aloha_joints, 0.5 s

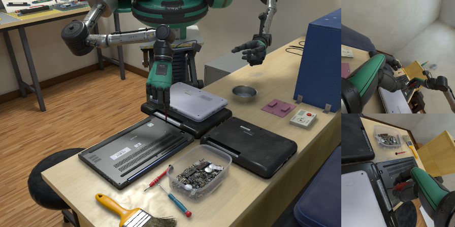R joints 66 33 -71 110 33 -97 79, 491 -72 94, -12 -3 -99, 96 -25 -11, 9, tips 16 33 124, 25 58 125, 6 56 124, -10 43 56, -22 42 51. L joints -66 58 32 138 41 22 95, 363 211 207, 37 -93 -2, -93 -36 -3, 42, tips 15 -18 124, 23 -75 126, 6 -75 125, -10 -40 66, -21 -39 60. Torso joints 227. Base. Camera 1373 -137 584, -85 8 -51, 11 99 -2
[-1.157, 1.021, 0.550, 2.403, 0.716, 0.385, 1.656, 0.44, 0.015, -0.018, 0.124, 0.023, -0.075, 0.126, 0.006, -0.075, 0.125, -0.010, -0.040, 0.066, -0.021, -0.039, 0.060, 1.152, 0.570, -1.244, 1.916, 0.583, -1.698, 1.385, 0.09, 0.016, 0.033, 0.124, 0.025, 0.058, 0.125, 0.006, 0.056, 0.124, -0.010, 0.043, 0.056, -0.022, 0.042, 0.051, 0.227, 0.000, 0.000, 0.000]

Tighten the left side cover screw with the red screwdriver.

[-1.155, 1.022, 0.549, 2.402, 0.717, 0.384, 1.657, 0.44, 0.015, -0.018, 0.125, 0.023, -0.075, 0.126, 0.006, -0.075, 0.125, -0.010, -0.041, 0.066, -0.021, -0.039, 0.060, 1.133, 0.480, -1.223, 1.845, 0.539, -1.865, 1.600, 0.01, 0.019, 0.050, 0.119, 0.022, 0.049, 0.122, 0.006, 0.052, 0.123, -0.010, 0.044, 0.056, -0.021, 0.042, 0.050, 0.227, 0.000, 0.000, 0.000]
